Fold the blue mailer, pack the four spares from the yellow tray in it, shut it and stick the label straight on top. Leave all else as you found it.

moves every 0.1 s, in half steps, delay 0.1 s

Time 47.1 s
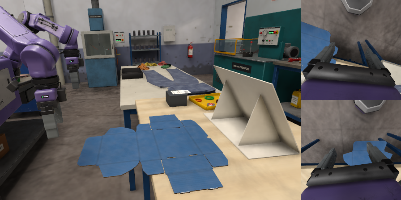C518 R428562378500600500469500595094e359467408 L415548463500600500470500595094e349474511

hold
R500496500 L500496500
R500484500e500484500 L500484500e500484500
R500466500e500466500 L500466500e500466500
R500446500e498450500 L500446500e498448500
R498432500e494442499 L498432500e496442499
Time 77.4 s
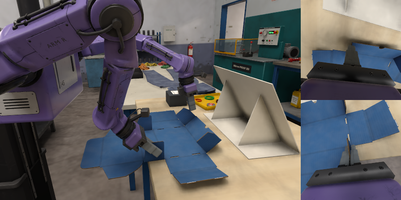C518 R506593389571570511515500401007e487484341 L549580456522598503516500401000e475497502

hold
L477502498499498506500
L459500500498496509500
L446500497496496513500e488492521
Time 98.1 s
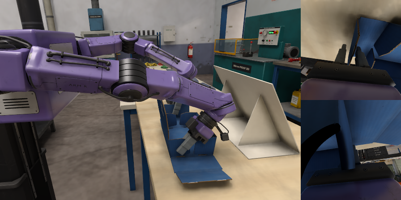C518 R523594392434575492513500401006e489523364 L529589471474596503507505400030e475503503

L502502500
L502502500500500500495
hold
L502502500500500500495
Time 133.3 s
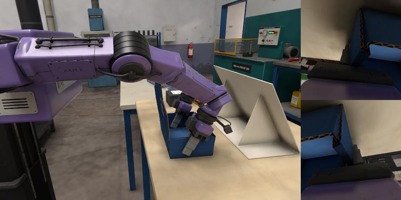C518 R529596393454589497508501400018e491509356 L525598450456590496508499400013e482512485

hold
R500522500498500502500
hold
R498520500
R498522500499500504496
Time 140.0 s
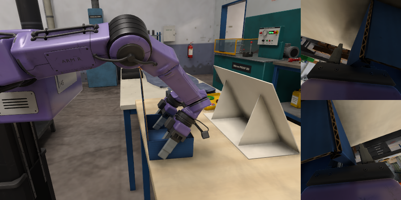C518 R507594390440578483507483402050e491500355 L504595450441580508509517402050e481505488

R502520498 L492510500
R502526500498500502500 L492496500
R502528498 L492482500e500500500
R502528498 L494474501
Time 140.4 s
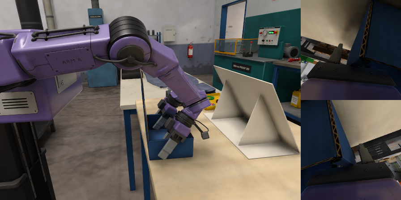C518 R507595390442579482507483402050e491500355 L503594449440580508509517402050e481505488

R499526496 L498478500
hold
hold
L508500500
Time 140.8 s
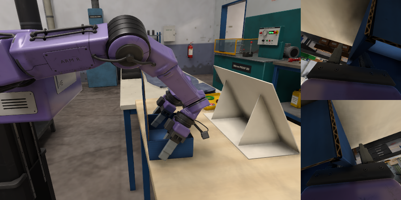C518 R508596390444581483506483402050e491500355 L502591450438578509508517402050e481504488

hold
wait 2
L508504500
L512506500
L515506501
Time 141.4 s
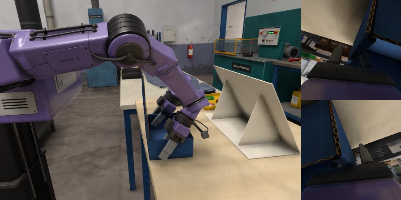C518 R508596390445581483506483402050e491499355 L502591450438578509508518402050e481504488

hold
hold
hold
R500512498498500513494 L512500500498502498500
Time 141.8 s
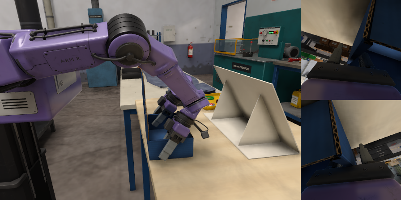C518 R508596390445581483506483402050e491499355 L503591450438578509508517402050e481504488

R515462505509498496500 L527472494490502482500
R533406512522496475500 L545438491481504459500
R540368504530496445500 L553406500478506429500
R523362483532502424500 L542388518480506412500e417392625
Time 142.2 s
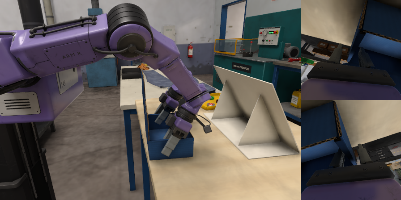C518 R513586391454588489506491401044e489487349 L509584449452587504508509401050e478496495

R485390434524520436500 L532386557485504427500
R455420389518540466500 L532392598
R440446353511556496500 L541406631
R437462337510564510500 L548416647
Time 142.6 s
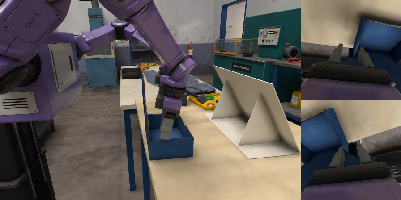C518 R508570377481598505488502401044e473466326 L514566461482598498508499400050e464484513

R433466332507566517500 L547418654501500504500
R425464331506564519500 L540414657e459494539
R421462332504564522500 L534412658501500504500e469498529
R422464338504562522500 L534412658501500504500e479498518
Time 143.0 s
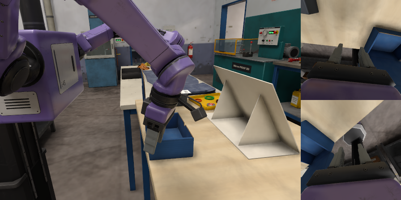C518 R498564350477596517454504411044e453462303 L522553485481598498508499400050e457483520

R435472360504554522500e394478458 L538416660e491496506
R451480388502542518500e436442527 L542416659501500506500e505496493
R471486426500526512500e475436556 L542416659e521498482
R488490460497514507500 L540418657e536502468
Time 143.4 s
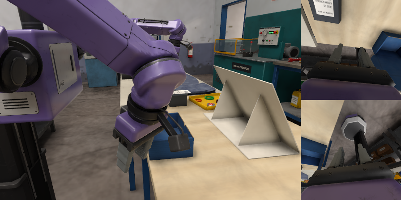C518 R488560331473593526432501426044e439457301 L528539510480598498508499400050e456482521

L534430636e545508462
L525442605
L517464562502500502500
hold
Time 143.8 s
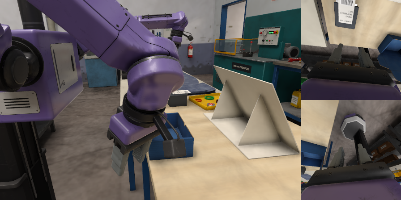C518 R488560329473593526431500428044e439454304 L533529529479598497509499400050e462483515

L504494509
hold
R498500502
hold
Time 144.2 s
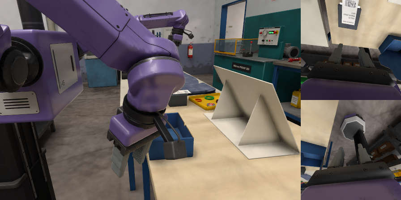C518 R488560329473593526431500428044e440454304 L533528530478598498508500400050e463484514

hold
hold
L498498498
L494498499
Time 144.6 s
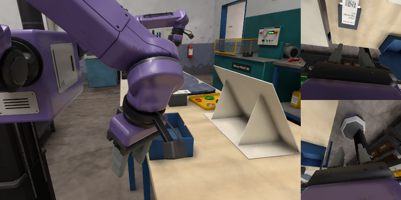C518 R488560329473593526431500428044e440454304 L533528530478598498508500400050e463484514

L494498499
hold
L498498498
hold
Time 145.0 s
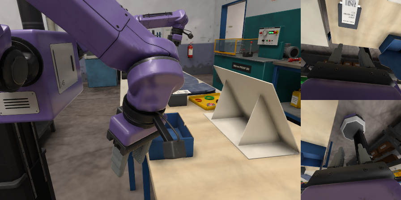C518 R488560329473593526431500428044e440454304 L532528530478598498508500400050e462483514

hold
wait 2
B500500505
B500500513
B500500524
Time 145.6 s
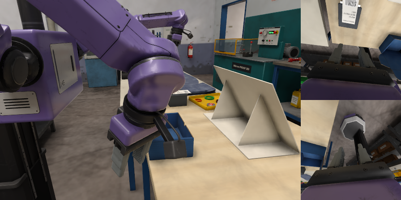C518 R489560330472593526432500427044e441454305 L531527531478598498510500400050e461483515

L499502504 B500500534
R501498504 B500500543
L497502505 B500500551
B500500558
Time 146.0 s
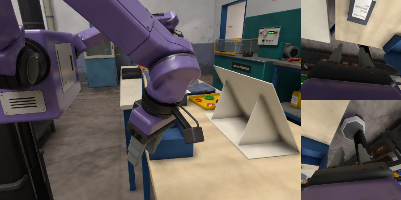C518 R497560341470593522440500420044e452454310 L516528546479598496521500402050e449483522

B500500565
R500500500 L498498500 B500500571
R500500502 B500500577
L496500503 B500500582
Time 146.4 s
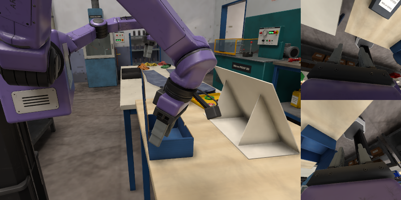C518 R508560361466593516456500410044e470454322 L488528566480598492539500408050e426483530

B500500586
B500500588
B500500589
B500500590
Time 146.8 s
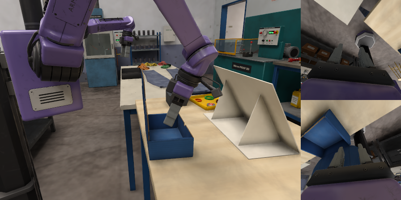C518 R516560389463593507479500402044e488454342 L447528583483598487560500420050e395483533

B500500589
B500500588
B500500585
B500500581
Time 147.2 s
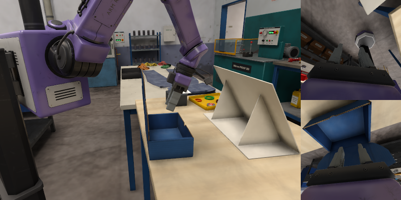C518 R517560419462593498504500400044e501454366 L403528590486598483578500437050e365483529

B500500576
B500500570
B500500564
L502498500 B500500557
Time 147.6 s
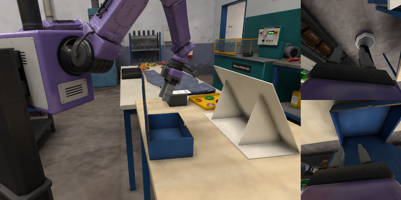C518 R512560442464593491523500403044e508454388 L367528587490598481589500453050e342483520

B500500549
R502500498 L504498499 B500500540
B500500531
B500500521
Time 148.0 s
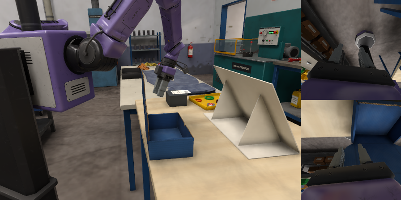C518 R507560455465593487535500406044e509454401 L346528582492598480593500464050e329483512

R502500498 L504500499 B500500512
R502500498 L504500501 B501500502
B503500493
B506500483
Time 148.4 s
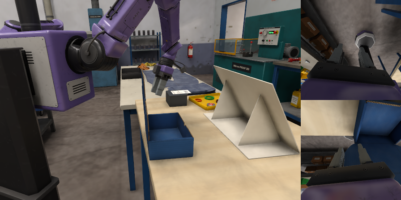C518 R507559457465593486536500407044e509454403 L343528582493598480594500466050e328483512

R502502500 B509500474
L504500501 B512500466
B515499458
R502500500 L504500501 B518499449
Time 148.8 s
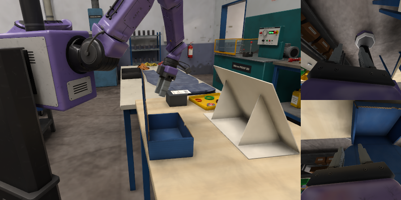C518 R512560451464593489528500404044e510454397 L361528590491598480591500458050e339483522

R502500498 B521499442
L504500501 B523499437
B525498430
L504500499500502500500 B527498424
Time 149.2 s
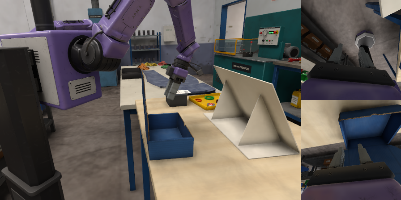C518 R522560439463593496511500401044e510454386 L397528602488598482582500443050e364483538

R502500498e497496505 B529498420
Re497496505 B531498418
B532497413
L502500500 B533497410
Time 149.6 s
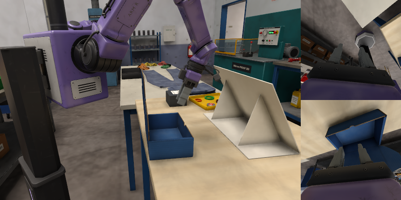C518 R531560420463593504488500401044e508454372 L447528607484598485566500425050e400483553

B533497410
B533497412
B532497411
B532497412
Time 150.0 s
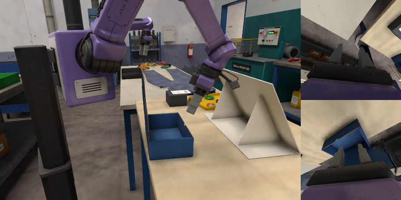C518 R537560398465593513464500407044e501454357 L502528600481598490545500411050e443483559

B531497414
B531497418
B529497421
B527498427
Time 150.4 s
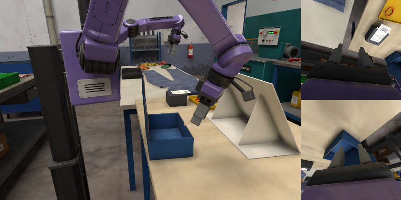C518 R536560376469593521443500418044e492454345 L549528581479598495523500403050e483483555

L498498500 B525498432
B523498438
B521498443
R500500500 B517499452
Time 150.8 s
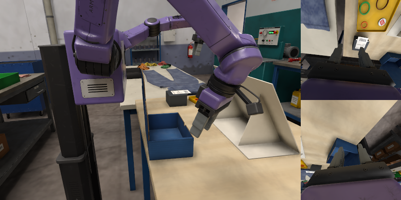C518 R532560361473593527429500430044e484454338 L582528560478598499505500400050e512483546

B515499460
L496498503 B512499467
R498498502 L495498503 B509499474
B505499484
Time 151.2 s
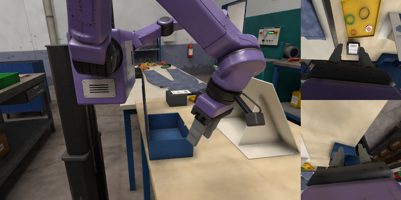C518 R530560352476593529423500437044e479454334 L598528546478598501496500400050e527483540

R501498504 L495500505500498500500
hold
hold
R498500500
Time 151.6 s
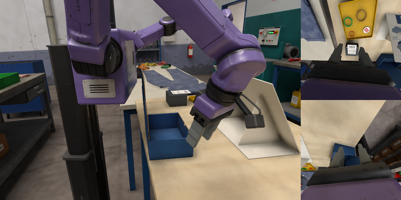C518 R529559352476593529422500437044e479454334 L599528546478598501496500400050e528483539

hold
hold
hold
hold
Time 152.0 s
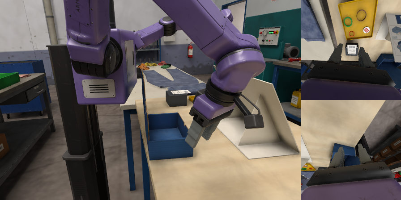C518 R529560352476593529422500438044e478454334 L599528545478598501495500400050e528483539

hold
hold
hold
L500552500500500500482 B500500500
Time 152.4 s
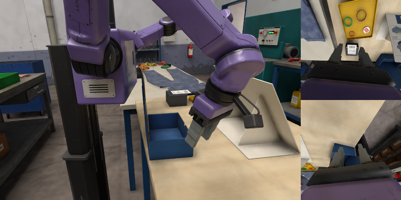C518 R529560352476593529422500438044e478454334 L599528545478598501495500400050e528483539

L498606502
L497656505
L497672507
L499674506
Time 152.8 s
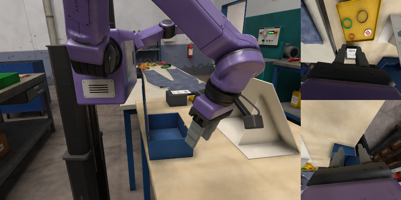C518 R529560352476593529422500438044e478454334 L599547546478597501496500400032e527489543

L497672507
L497672505
L497668505e516578497
L499646504
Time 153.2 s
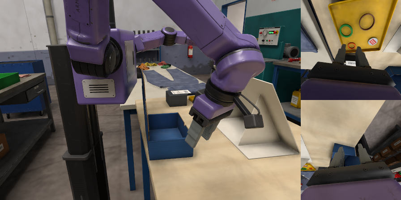C518 R529560352476593529422500438044e478454334 L599574546477597501495500400032e530500544

L499616504
L500572502
hold
hold
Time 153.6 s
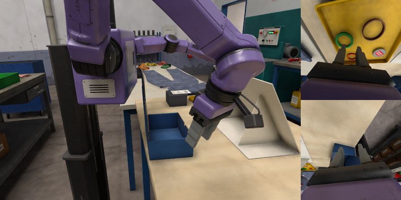C518 R529560352476593529422500438044e478454334 L599590547478597501495500400032e532508542

hold
hold
hold
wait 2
L498500500
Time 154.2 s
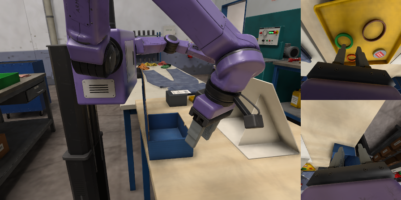C518 R529560352476593529422500438044e478454334 L598590547478598501495500400032e531508542

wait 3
L500524500
L500546500
L500554500
L502544500
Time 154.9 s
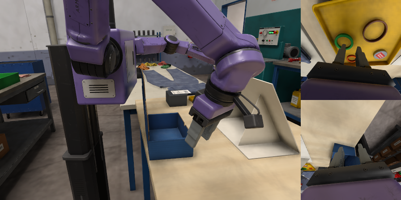C518 R529560352476593529422500438044e478454334 L598594547478598501496500400032e532511541

L502526500
L500512500
hold
hold
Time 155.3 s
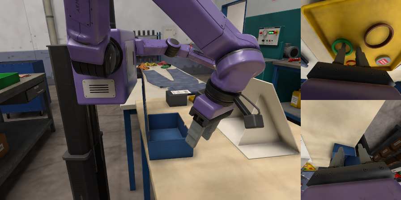C518 R529560352476593529422500438044e478454334 L599598547478598501495500400032e533513540

hold
hold
L500500500500500500497
hold
L500500500500500500497
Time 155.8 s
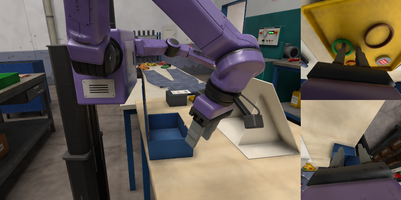C518 R529560352476593529422500438044e478454334 L598598547478598501495500400029e533513540

hold
L500500500500500500497
hold
L500500500500500500497
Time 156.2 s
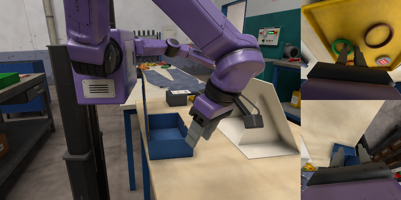C518 R529560352476593529422500438044e478454334 L599598547478598501495500400023e533513540

hold
L500498500500500500497
hold
L500500500500500500497
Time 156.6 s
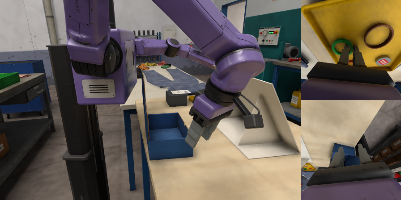C518 R529560352476593529422500438044e478454334 L599598547478598501495500400017e533513540

hold
L500500500500500500497
hold
L500500500500500500497
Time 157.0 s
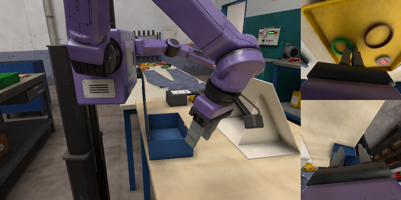C518 R529560352476593529422500438044e478454334 L599598547478598501495500400011e533513540

hold
L500470500
L500416500
L487370488500498500500
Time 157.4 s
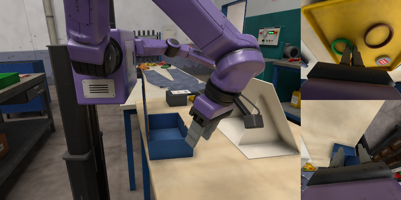C518 R529560352476593529422500438044e478454334 L599597547478598501495500400011e532511541

L467356466e450406557
L436380433500496500500e434416568
L405426403e426432568
L384464381500496500500e429452561
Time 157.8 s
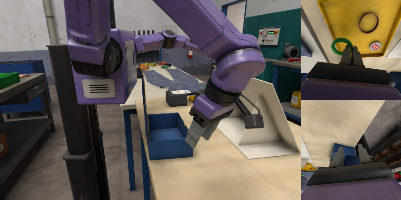C518 R529560352476593529422500438044e478454334 L593576541479598501497500400011e524497551

L374490370500496502500e435466550
L373498365498494502500
L371500365498494502500
L371500365498494502500
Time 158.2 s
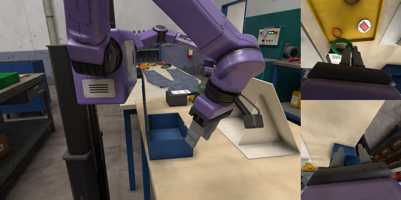C518 R529560352476593529422500438044e478454334 L574574522479598501499501400011e514492558

L371500365498494502500
L371500365498494502500e497482496
L371500365498494502500e511482485
L371500365498494502500
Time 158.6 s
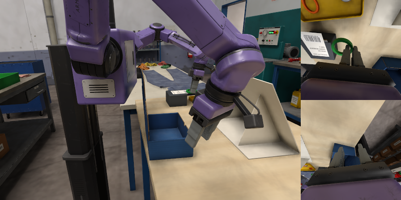C518 R529560352476593529422500438044e478454334 L554574501479598500502500400011e513489558

L371498367
L371498367498494502500
L371498367e558462423
L375500364498494500500e566460401
